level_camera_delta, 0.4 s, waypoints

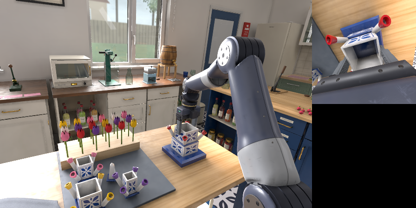R 170 412 804, -1 100 0, 85 1 53, 82. Base. Camera 553, 2 34 94, 100 -5 0

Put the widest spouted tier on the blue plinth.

R500499500500500499518 B500500500
